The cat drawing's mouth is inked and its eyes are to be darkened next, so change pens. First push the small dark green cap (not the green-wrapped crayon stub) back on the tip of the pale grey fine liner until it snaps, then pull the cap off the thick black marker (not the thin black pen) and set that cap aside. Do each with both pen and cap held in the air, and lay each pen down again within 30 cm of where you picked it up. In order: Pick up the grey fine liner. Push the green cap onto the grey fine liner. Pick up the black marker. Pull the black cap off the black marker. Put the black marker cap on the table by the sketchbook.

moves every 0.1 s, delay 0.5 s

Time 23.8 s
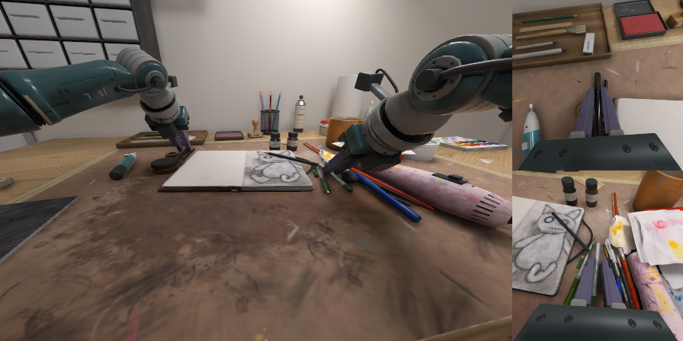C525 R542538334491569572599500512013e550491236 L449536371492576565599499514013e426503285 E535524

hold
L499504499
L498500499498499501500
L496500499499496501500
L494500499500494500500e500496502
L495501499500494500500e498495502
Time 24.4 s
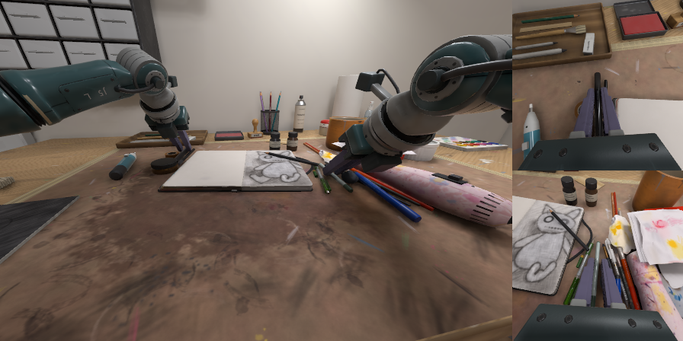C525 R542538334491569572599500512013e551491236 L449536371492576565599499514013e426503285 E535524

L496501500500496500510e498495502
L498501500500498500504
hold
hold
hold
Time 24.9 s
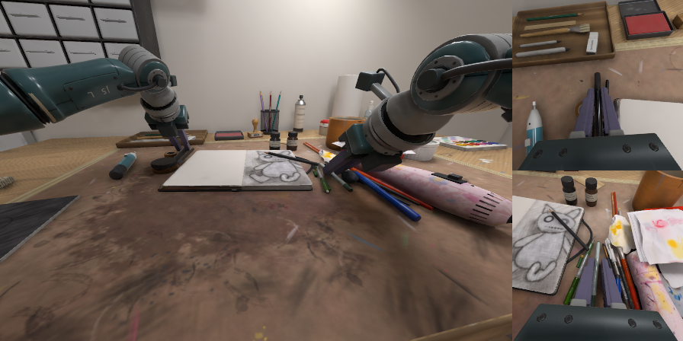C525 R542538334491569572599500512013e551491236 L448536371488576563598500519013e426502287 E535524

hold
hold
L500502500
L500503500
L500504500
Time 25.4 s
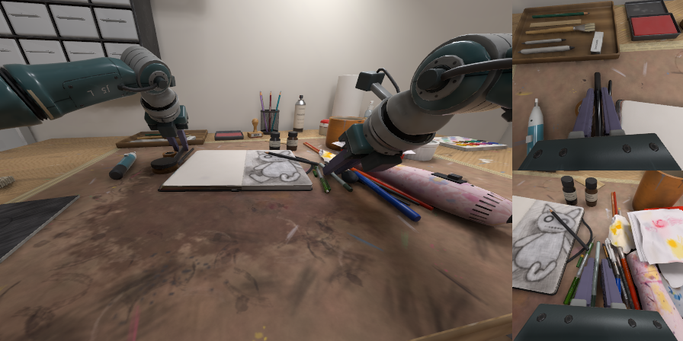C525 R542538334491569572599500512013e551491236 L447537371486576563598500522017e426501287 E535524

L500504500
hold
hold
hold
L500501499499500500483
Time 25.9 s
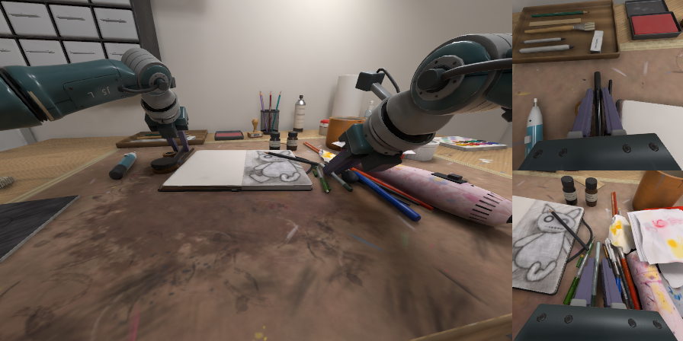C525 R542538334491569572599500512013e551491236 L447537371486576563598500522017e426501287 E535524

hold
hold
L500501500500500500500
hold
hold
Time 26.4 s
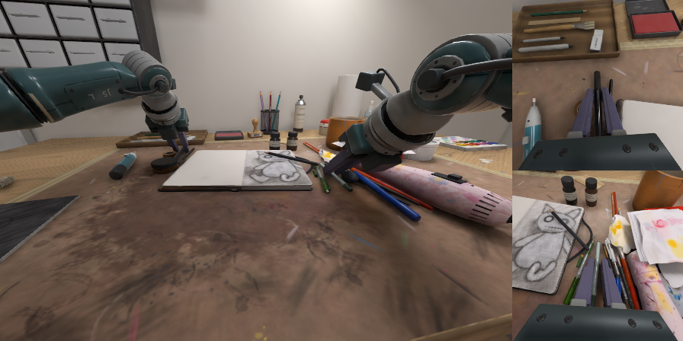C525 R542538334491569572599500512013e551491236 L447538371486577563598500522017e426501287 E535524

hold
hold
R499488499 L500488499
R498476498500498500517 L502476497500502500500
R497475494500495499500 L507473492500507500500
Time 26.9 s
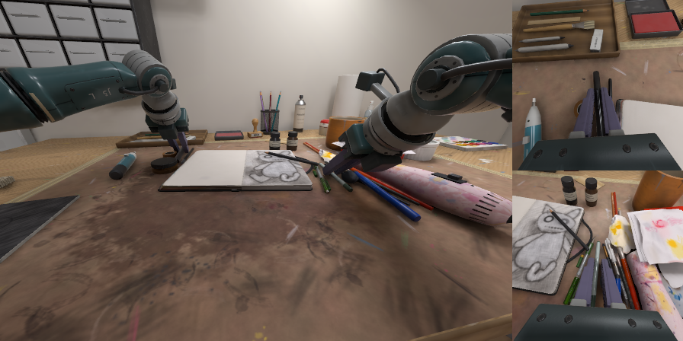C525 R542538334491569572599500512013e551491236 L447538371486577563598500522013e426501287 E535524

R494482489499491499500 L513480485500512500500
R491489485499489499500 L518488478500517500500
R490492484499487500500 L520492474500519500500
R490493484499487500500 L521494473500521500500
R490492484499487499500 L522494473499521499500
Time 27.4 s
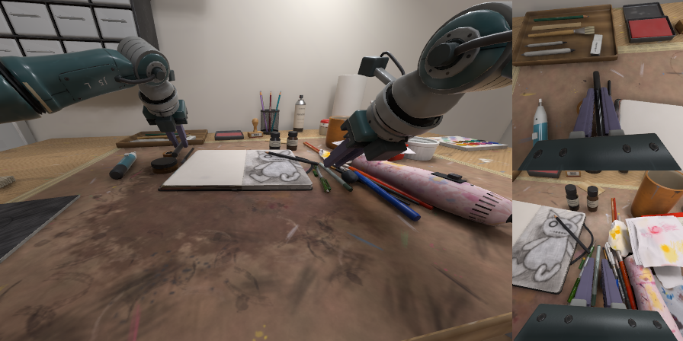C525 R541531333490569571599500515013e554489235 L448531369488577563598500518013e424499287 E535524

R490492484499487499500 L522494472499521499500
R490492484499487499500 L522493472499521500500
R490493484499487500500 L522494472500521500500e486488491
R490493484499487500500 L522493472500521500500e488491491
R490493483499486499500 L522494471500521499500
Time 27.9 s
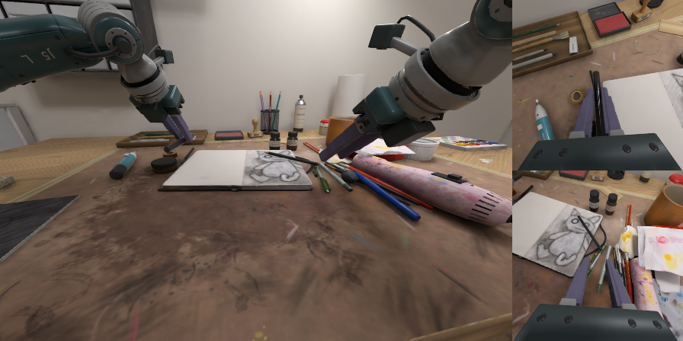C525 R537526326476571567594499535030e562489231 L458526357508576564599501486013e413495282 E535524

R490492483499487499500 L521493471499521500500
R490492483499487499500 L521494471499521500500
R491492484499487500500 L521493472500521500500
R491492483499487500500 L521494471500521499500
R490492483498487499500 L521494470499521500500
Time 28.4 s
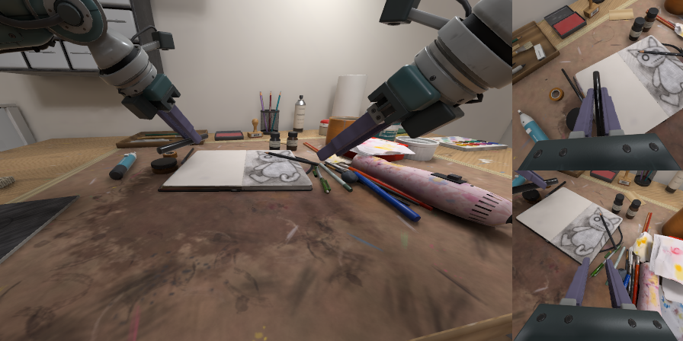C525 R532522317463572559583498555030e566488229 L469523343530576557588501452013e406490277 E535524

R490493483498487499500 L520494470499521500500
R490492483499487499500 L520493471500520500500
R491493483499487499500 L520493471500520500500
R491492482499487499500 L520494470500521500500
R491492483499487500500 L519493470500521499500
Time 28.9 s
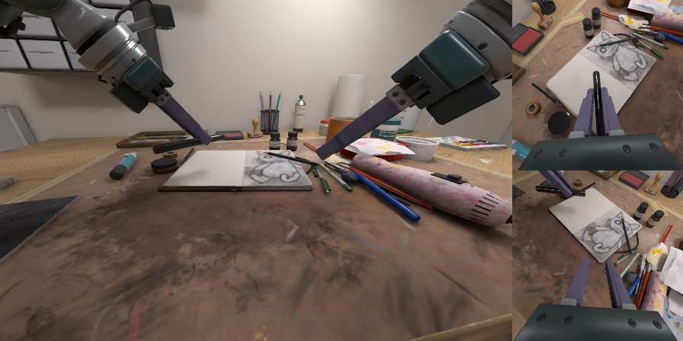C525 R527518309452573548569498572030e569487227 L479520328549577542565500424013e405491275 E535524

R491492483499487500500 L519493470499521499500
R491493483499486499500 L519494469499521500500e504483509
R491492483499487499500 L519493470500520500500e509495511
R492492483499487499500 L519493470500520499500
R492492482499487499500 L519493469499521500500
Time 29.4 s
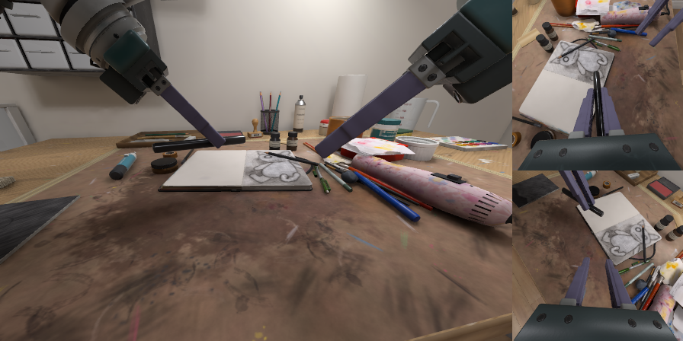C525 R522514300444575535551498586030e569485227 L489516313560577523535501406013e405487277 E535524

R492492482498487499500 L518494470499521500500
R492493484498488500500 L517494471500520500500
R495496490499492500500 L511496481500513500500
R498499496
R499500499500499500500
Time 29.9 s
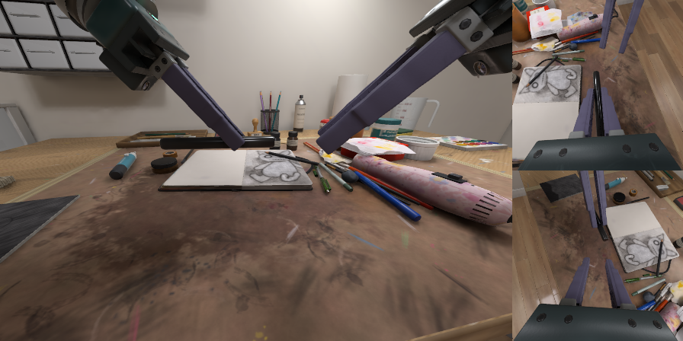C525 R518510291438576521530499595030e569482228 L499513298564577500500500400013e411487282 E535524

hold
hold
hold
hold
L500500500
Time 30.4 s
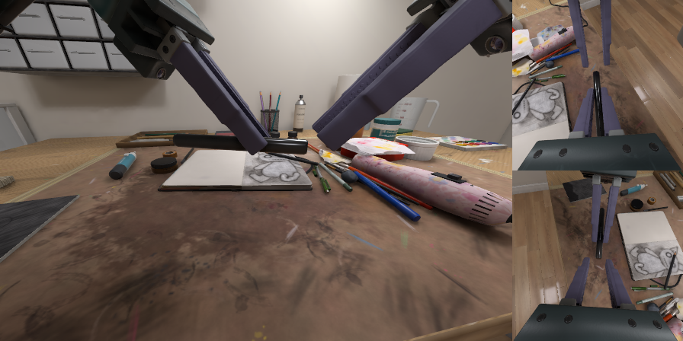C525 R516508287437577512519500598030e568481229 L503511290563577488481500402013e418492287 E535524

R500500501
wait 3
R495502501
R490504502
R487505503
R488505503
R488505503
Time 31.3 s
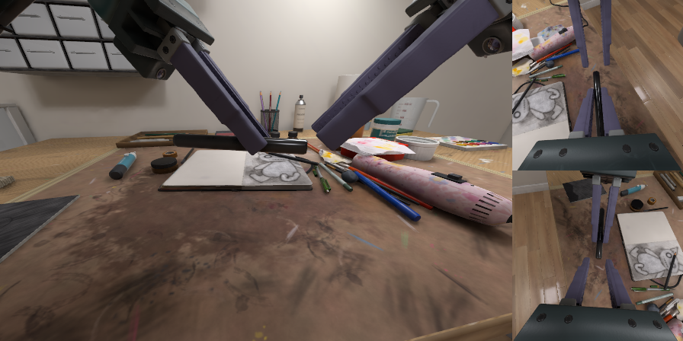C525 R516508287437576512519500598030e567481229 L503511290563577488481500402013e418492287 E535524

R489504503
R493503502
hold
hold
R500500500500500500470
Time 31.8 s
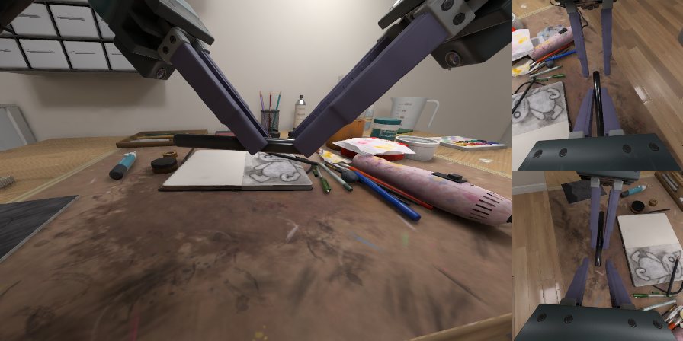C525 R510511288437577512519500598030e565482231 L503511290563577488481500402013e418492287 E535524

hold
hold
hold
hold
hold
hold
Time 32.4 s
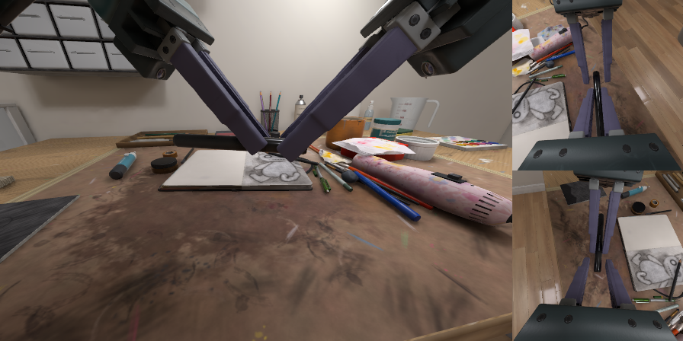C525 R509511289437577512519500598030e564482232 L503511290563577488481500402013e418492287 E535524

hold
R503500499 L499500501
R507500499 L497500501
R512500498 L494500502
R515499497 L492500501
R517500497 L492500501
R517500496 L492500501
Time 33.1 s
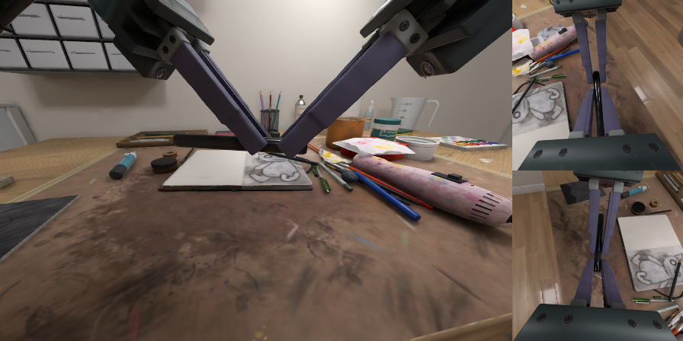C525 R509511289437576512519500598014e564482232 L503511290563577488481500402013e418492286 E535524

R511500497 L495500501
R504500499
hold
hold
hold
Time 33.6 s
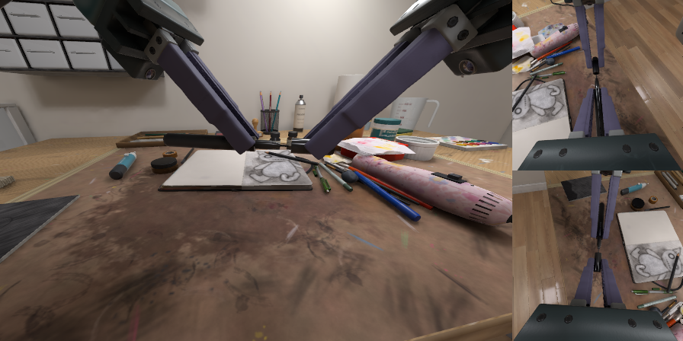C525 R516511287437576512519500598014e567483229 L500511291563577488481500402013e414490284 E535524

R496509509500503500500 L493502512500492500500
R492518518500506500500 L487504524500484500500
R488523522500507500500 L482506530500479500500e478478484
R488523523501508500500 L483506531500479500500e486493487
R489523522501508500500 L483506530500479500500
R491523521500507500500 L483506530500479500500
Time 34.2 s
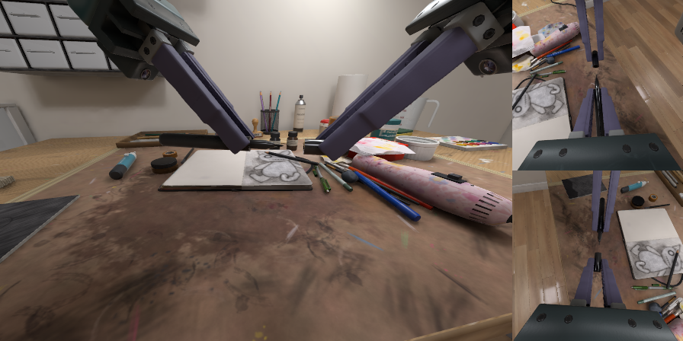C525 R517512288437577513520500598014e567483229 L499511292564577490484500401013e412488283 E535524

R492525517500506499500 L482506531501479501500
R494526512 L482506531501479501500
R498527506501502500500 L482506530500479500500
R500526502 L482506529500479500500
R500520500 L481506530500479501500
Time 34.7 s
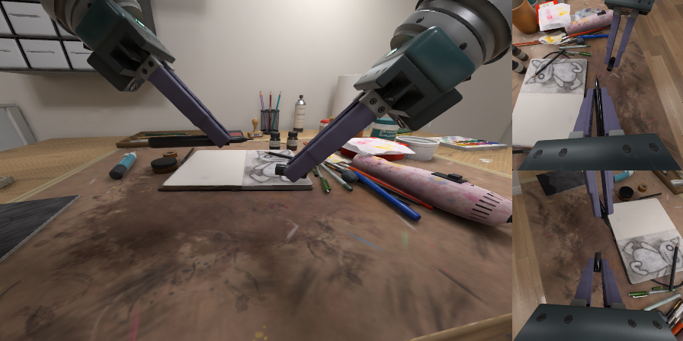C525 R511524299439576520532501595014e559487234 L490514307563576512520499402013e405488277 E535524

R500512500 L481505530501479501500
L481505530500479500500
R500502500 L481505529500479500500
L481505529500480500500
L481505529501480500500
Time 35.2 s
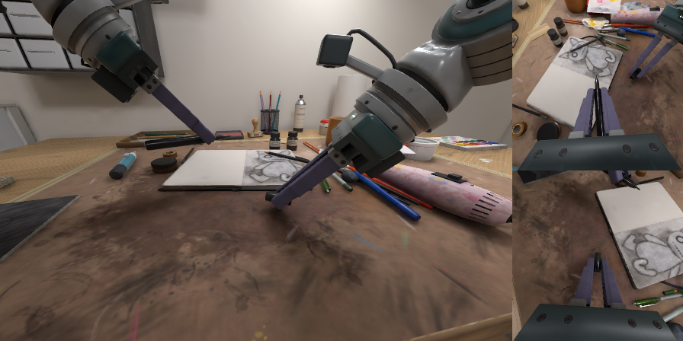C525 R510536302439576523535500594014e555492234 L481517323554577534553500415013e405492274 E535524

R500500500 L481505529501479500500
L481506529500479501500
L480505529500479500500
L479505529500479500500
L480505527501480500500
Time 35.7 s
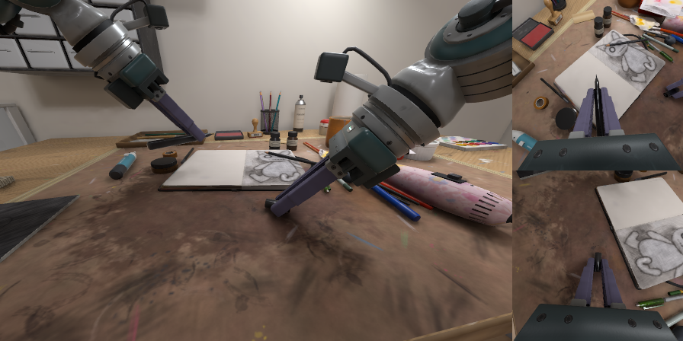C525 R510538302440576523535500594014e555492234 L471520337539577551579499439013e405491275 E535524

L480505528501479500500
L481506527500479500500
L481506527500479500500
L480506527500480501500
L480506525500480501500
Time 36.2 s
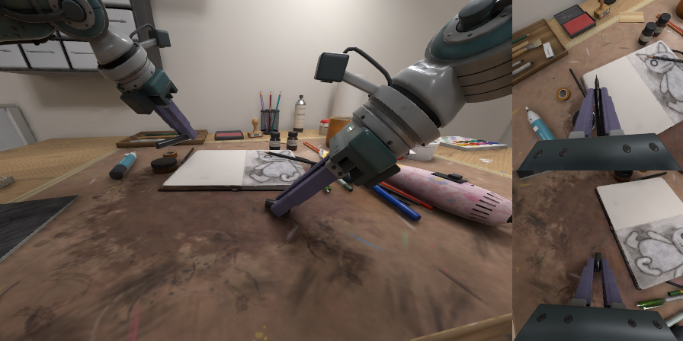C525 R510538302440576523535500594014e555492234 L461523352518577561596500472013e408488280 E535524

L483509523500482501500
L487514518501485500500
L492523511501491500500
L496529504500496500500
L499525501
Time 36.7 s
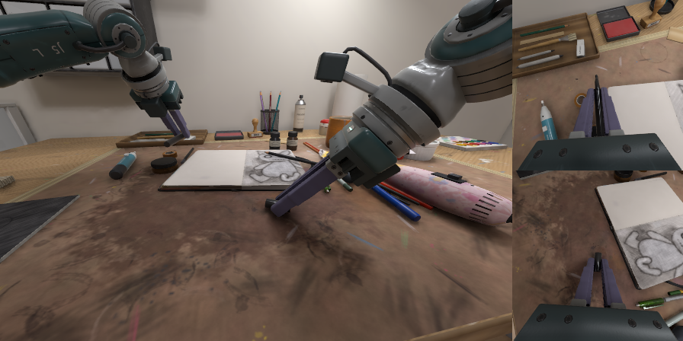C525 R510538302440576523535500594014e555492234 L451525366495577564600500507013e420495286 E535524

L500517500
L500508500500500500500
hold
hold
R500500500500500500510 L500500500500500500510
